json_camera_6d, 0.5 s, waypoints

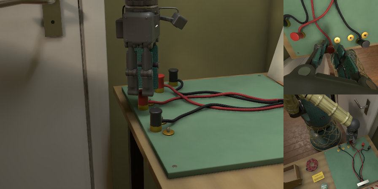R 3 -23 812, 2 94 35, -25 35 -90, 34. Camera 323, -2 -93 -36
{"arm": {"position": [0.003, -0.023, 0.812], "rotation": [0.967, 0.070, -0.244, -0.253, 0.347, -0.903], "gripper": 0.034}}

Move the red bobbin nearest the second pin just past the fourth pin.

{"arm": {"position": [0.004, -0.004, 0.820], "rotation": [0.967, 0.069, -0.244, -0.253, 0.348, -0.903], "gripper": 0.034}}
